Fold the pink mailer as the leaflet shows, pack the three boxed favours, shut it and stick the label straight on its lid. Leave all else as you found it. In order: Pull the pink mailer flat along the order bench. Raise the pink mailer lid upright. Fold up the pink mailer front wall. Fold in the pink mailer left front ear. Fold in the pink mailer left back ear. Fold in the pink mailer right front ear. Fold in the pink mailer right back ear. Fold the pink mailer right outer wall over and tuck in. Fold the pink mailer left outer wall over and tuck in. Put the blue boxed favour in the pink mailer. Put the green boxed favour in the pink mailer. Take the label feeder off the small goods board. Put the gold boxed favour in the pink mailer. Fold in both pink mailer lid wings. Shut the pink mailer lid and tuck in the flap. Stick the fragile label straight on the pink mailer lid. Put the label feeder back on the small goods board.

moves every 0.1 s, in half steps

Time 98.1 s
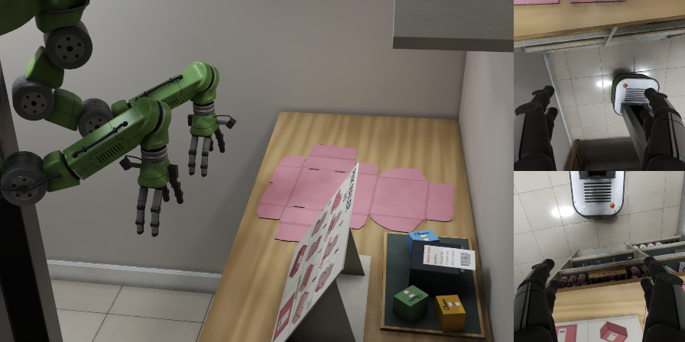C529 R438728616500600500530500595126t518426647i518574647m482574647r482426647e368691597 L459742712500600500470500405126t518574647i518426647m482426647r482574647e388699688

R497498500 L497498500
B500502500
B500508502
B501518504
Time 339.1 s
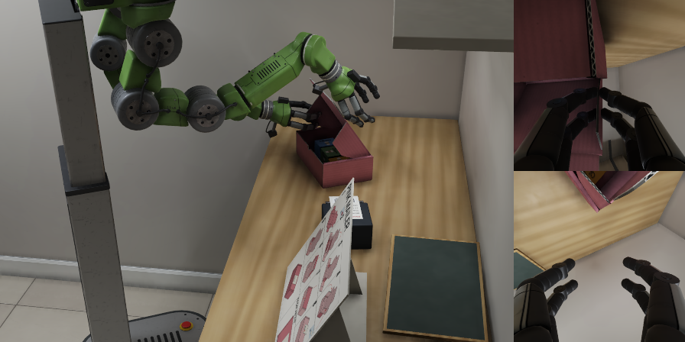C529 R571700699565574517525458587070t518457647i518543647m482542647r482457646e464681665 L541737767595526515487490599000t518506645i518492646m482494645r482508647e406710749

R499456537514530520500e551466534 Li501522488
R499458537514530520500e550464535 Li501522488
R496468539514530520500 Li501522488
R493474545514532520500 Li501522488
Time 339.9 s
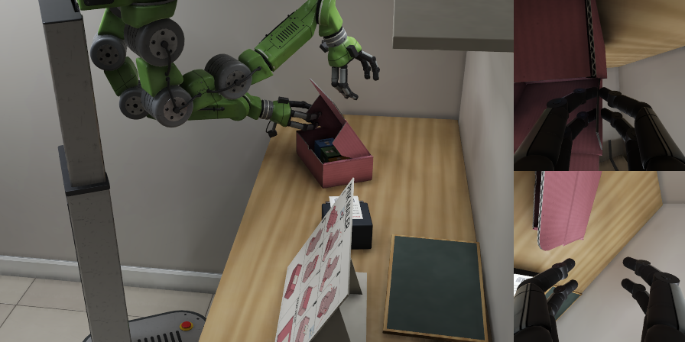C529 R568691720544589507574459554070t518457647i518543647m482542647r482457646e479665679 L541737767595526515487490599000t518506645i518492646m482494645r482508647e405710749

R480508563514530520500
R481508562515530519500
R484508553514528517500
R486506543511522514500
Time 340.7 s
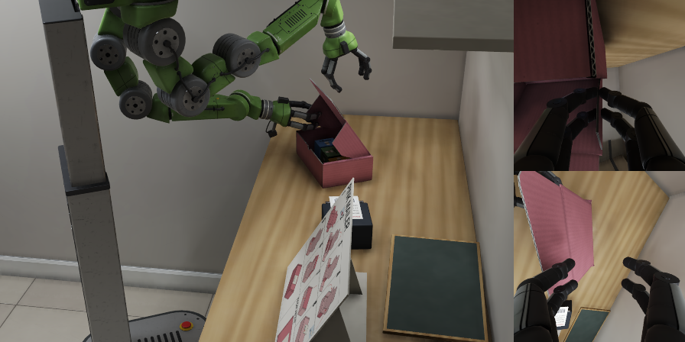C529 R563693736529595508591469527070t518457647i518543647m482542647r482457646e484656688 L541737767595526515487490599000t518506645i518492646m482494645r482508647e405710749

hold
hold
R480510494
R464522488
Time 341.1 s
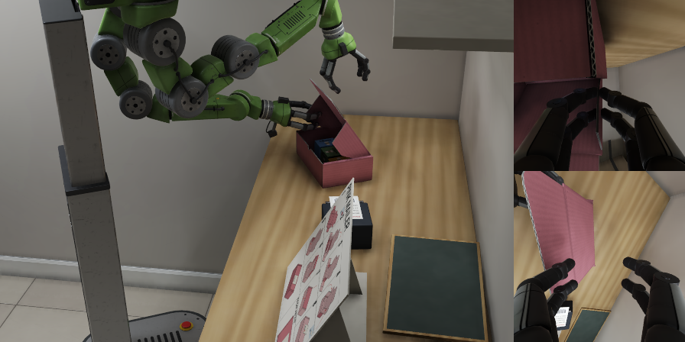C529 R561695736529595509591469527070t518457647i518543647m482542647r482457646e483657687 L541737767595526515487490599000t518506645i518492646m482494645r482508647e405710749

R459528486498502504500 Lr500473485
R466526488498502510500
R473526492497500514500
R479528492497500514500
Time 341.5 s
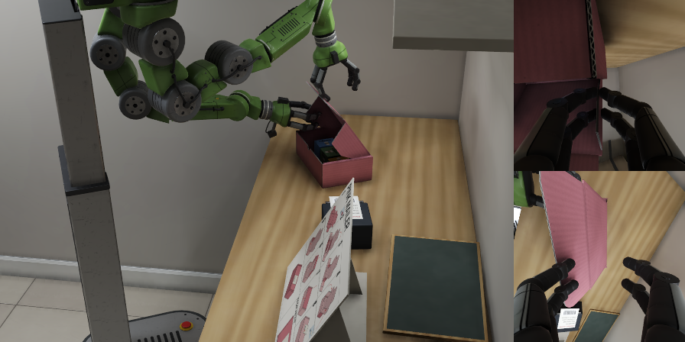C529 R554701734523597507593476527069t518458647i518543647m482542647r482458646e479659685 L541737767595526515487490599000t518506645i518492646m482494645r482508647e405710749

R483530494497500514500e507508502
R483534494497500514500r500498500e511518506 Le503504500
R485536495495500513500e511514506
R487536495495500513500t500496501e511504506 Li501523487
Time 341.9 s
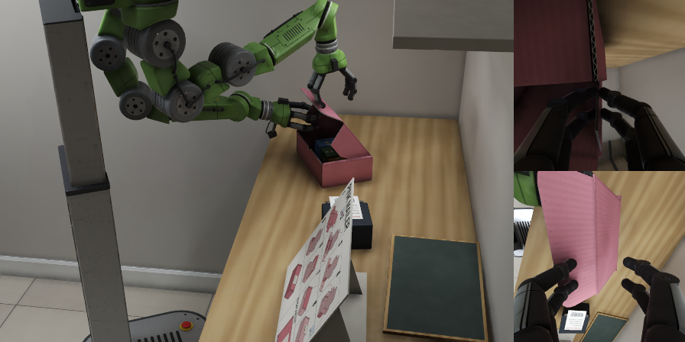C529 R551707733514599504595486528067t518460646i518543647m482542647r482458646e481661686 L541738767595526515487490599000t518505645i518491647m482494645r482507647e405711749

R492540497495500513500r500497501e515504508 L499494499m500508497
R494542497495500513500t500495501e518510508
R499540499495500513500e522516512 Le503502500
R501540501495500513500t500496500e526512514 Le503498500
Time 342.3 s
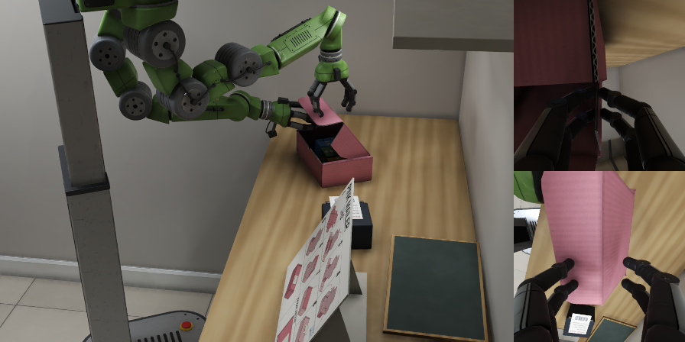C529 R551714732503600501596496528072t518455647i518543647m482542647r482458647e485662688 L541737767595526515487490599000t518505645i518491646m482493645r482507646e405711749

R506540503495500515500t500499500e533506515 Le503494500
R507536502497500517500t500502500e538502517 Le503494500
R504524499498500510500
R500510497500500503500t500503499i500493499m500494499r500507499
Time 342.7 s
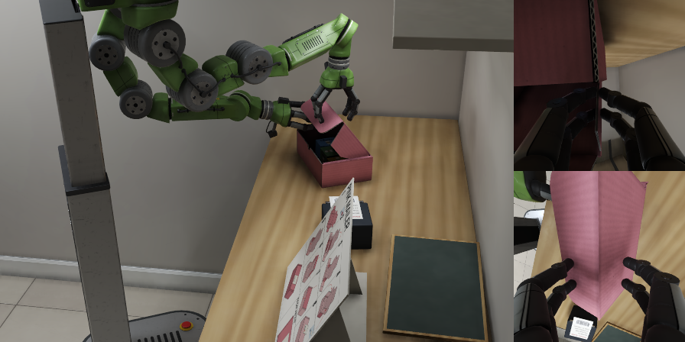C529 R552720733494600498596507528071t518456647i518543647m482542647r482455647e491662691 L541737767595526515487490599000t518505645i518491646m482493645r482507646e405710749

Rt500505499i500490499m500490499r500512499 Li500524486
Rt500506499i500490499m500490499r500512499
Rt500507499i500492499m500492499r500513499
Rt500506500m500495500
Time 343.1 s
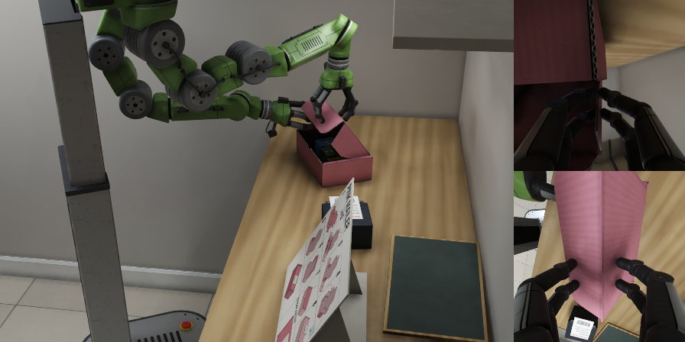C529 R551720733494600498596507528054t518461646i518531646m482531645r482461646e491662691 L541737767595526515487490599000t518505645i518491646m482493645r482507647e405710749

Rt500503500i500499500m500498500r500509499
Rt500500501i500502501m500502501r500505500
Rt500499500i500504501m500504501r500503500
Rt500498500
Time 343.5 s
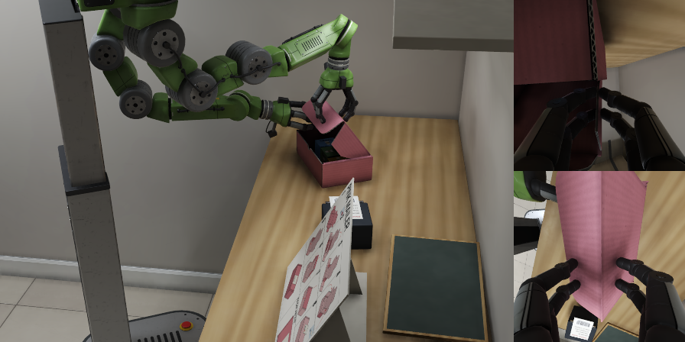C529 R552720733494600498596507528056t518461646i518533646m482533646r482462646e491662691 L541737767595526515487490599000t518505645i518491646m482493645r482507647e406710749

Ri500503500m500503500r500502500
Ri500503500m500503500
Rt500499500r500502500
Ri500502500m500502500r500502500
Rt500499500
Rr500502500
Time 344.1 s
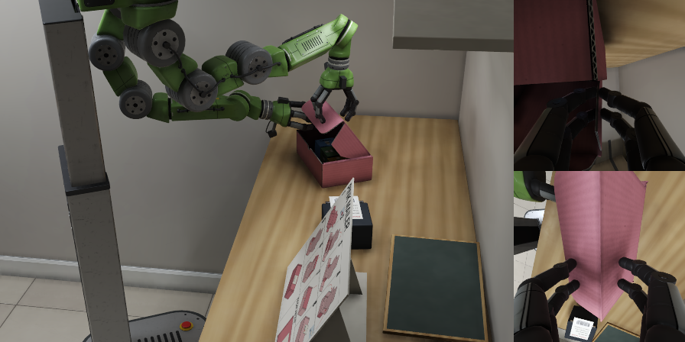C529 R552720733494600498596506528061t518459646i518537646m482536646r482460646e491662691 L541737767595526515487490599000t518505645i518491646m482493645r482507647e405710749

hold
Ri500501500 Lt500498499i500516492m500506498r500482491
Lt500499500i500504499m500501500r500496499
Rm500501500 Lt500501500i500499500m500499500r500501500
Lt500502500i500499500m500499500r500501500
Li500499499m500498499r500501499
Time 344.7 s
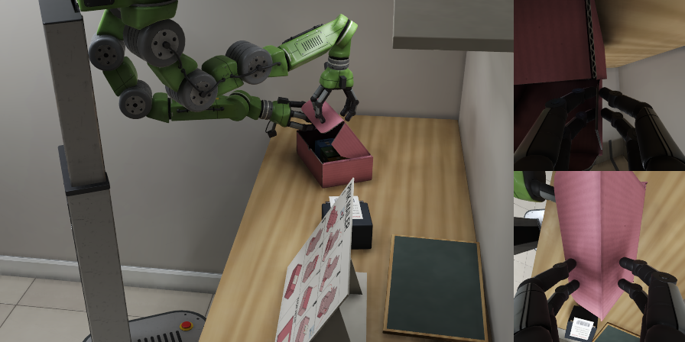C529 R552720733494600498596506528062t518459646i518537646m482537646r482460646e491662691 L541737767595526515487489599003t518507645i518489647m482492646r482510647e405710749

Lt500503500i500498499m500497500r500502499
Lt500507500i500494499m500493500r500508499
Lt500514501i500488500m500487501r500514499
Lt500514501i500488500m500487501r500513500
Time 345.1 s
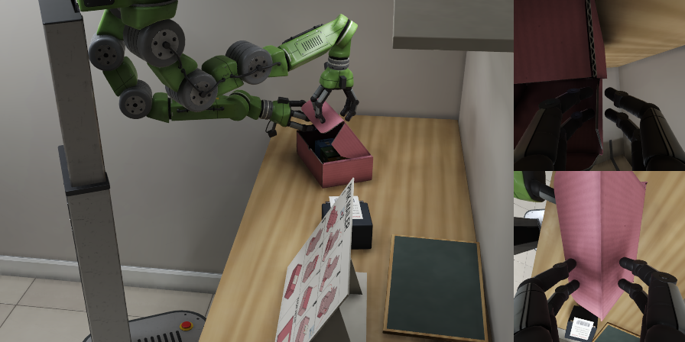C529 R552720733494600498596506528062t518459646i518537646m482537646r482460646e491662691 L541737767595526515487489599016t518515645i518483646m482485646r482517646e405710749

Lm500490501
Li500496500
hold
L492496497t500501500
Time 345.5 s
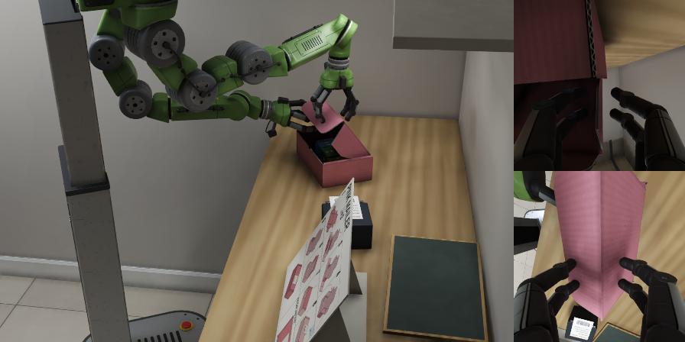C529 R552720733494600498596506528062t518459646i518537646m482537646r482460646e491662691 L541737767595526515487489599033t518524646i518475646m482476647r482525646e405710749

L466488493
L442482494500498500500
R499500499 L433482508500492503500
L442482532497486508500
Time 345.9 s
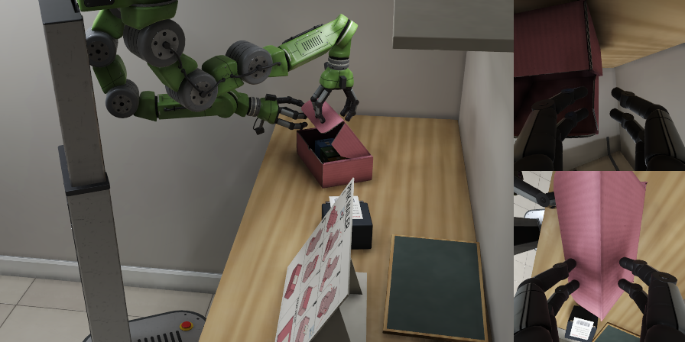C529 R552720733494600498596506528062t518459646i518537646m482537646r482460646e491662691 L530734768594528519484489598034t518525646i518475646m482476647r482525646e396708748

L466482560494482517500
L489482579491482522500
Rt500498500i500506500m500506500r500496500 L500484591491484522500
L500488582492488518500
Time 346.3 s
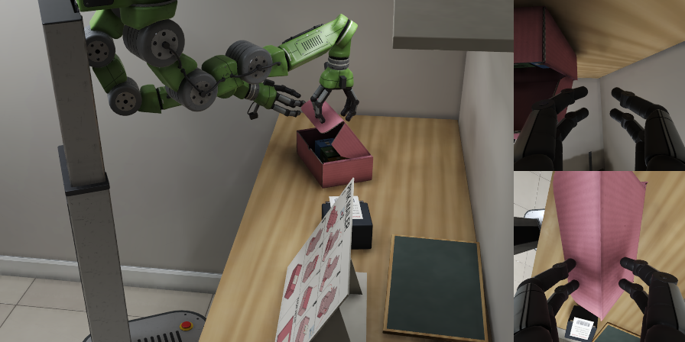C529 R552720733494600498596507528066t518458646i518540646m482540646r482458646e492662691 L527731785586542527474492596034t518525646i518475646m482476647r482525646e398706746

Rr500496501 L499492548497492511500
L495498515
hold
R497500497
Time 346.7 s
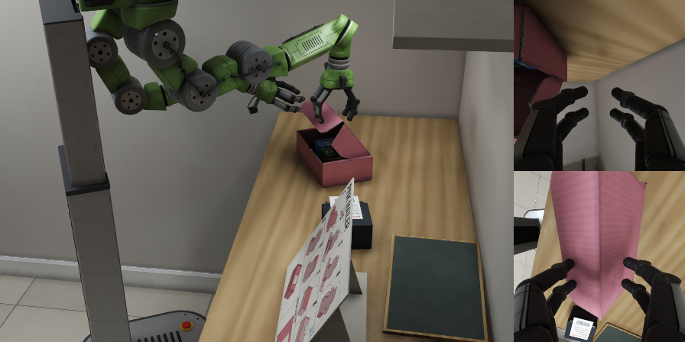C529 R552720733494600498596506528070t518457646i518543646m482543646r482455647e491662691 L527731789584546528472492596034t518525646i518475646m482476647r482525646e401705746

hold
Rr500501500
Rt500501501 L501500499
Rr500502500
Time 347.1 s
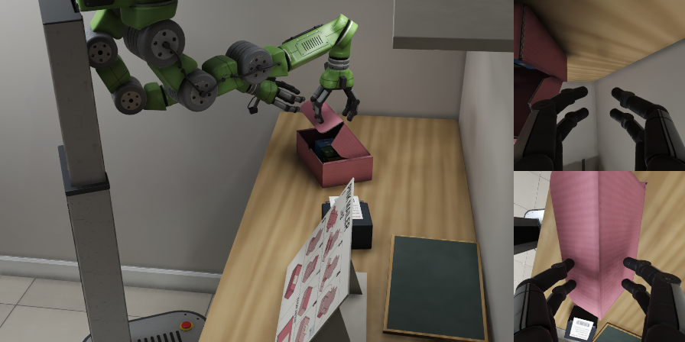C529 R552720733494600498596507528071t518456647i518543646m482543646r482455647e492662691 L527731789584546529472492596034t518525646i518475646m482476647r482525646e401705747

Rr500503500
hold
Rt500502500r500503500
Rr500504500 Lt500502500i500498500m500498500r500502500
L507502502494500508500t500507500i500493500m500492500r500507500
L514504506485498519500t500513500i500487500m500487500r500513500
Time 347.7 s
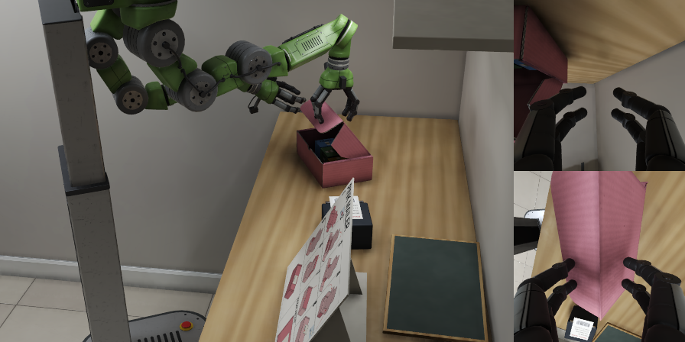C529 R552720733494600498596506528070t518457647i518543646m482543646r482456647e491662691 L527732789583548528472493596038t518527646i518473646m482473647r482527646e402705747

Rr500504500 L518504510479496528500t500516500i500484500m500483500r500516500
L518508510476494530500t500517500i500482500m500482500r500518500
L518506510476494530500t500517500i500481500m500481500r500518500
Rr500504500 L518506510478496529500t500518500i500481500m500481500r500519500
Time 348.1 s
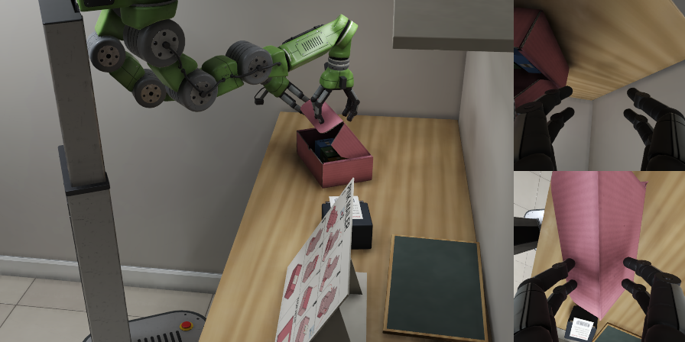C529 R552720733494600498596507528070t518457647i518543646m482543646r482456647e491662691 L531734792569569520469503595085t518551646i518450647m482450647r482550647e415702751

L518506513479496530500t500515501i500482500m500482500r500519500
L518508513478496532500t500517500i500482500m500482500r500518500
Rr500504500 L519506512476496530500t500512501i500485500m500485500r500515500
Rt500501499 L518508510478496529500t500508500m500491499
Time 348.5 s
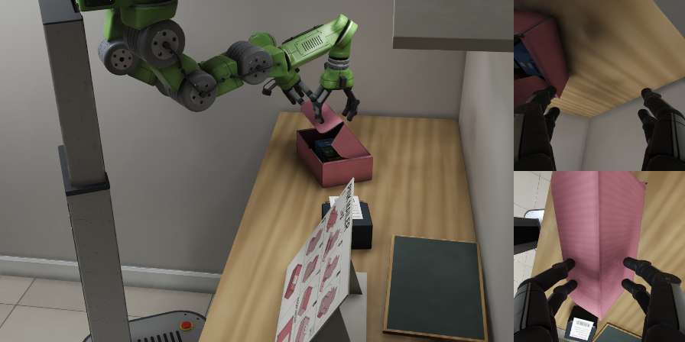C529 R552720733494600498596506528070t518457647i518543646m482543646r482456647e491662691 L535736794552585509464512593126t518571647i518427647m482427647r482573647e430697758

Rr500505500 L518510502482496525500t500505500
L516514488487496521500
L512518478493498513500
L509520472
